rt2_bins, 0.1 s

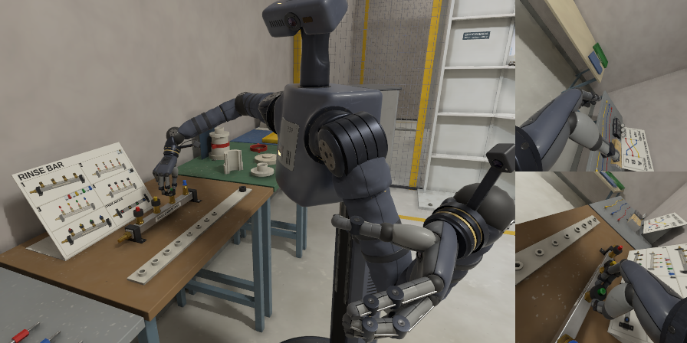R 436 -462 94, -1 1 -100, 52 85 0, 23, tips 15 26 124, 24 65 125, 6 65 125, -10 43 56, -22 42 51. L 221 495 362, 95 -30 5, -29 -90 33, 96, tips 15 12 123, 21 -106 124, 4 -106 125, -13 -107 122, -28 -104 102. Base. Camera 385 766 575, -22 -92 -33, -97 25 -3

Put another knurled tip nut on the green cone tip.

0 128 128 128 128 128 137 229 127 122 130 128 131 129 128 131 129 128 128 128 128 128 128 128 128 128 128 128 128 0 128 128 128 128 128 128 128 128 128 128 128 128 128 128 128 128 128 128
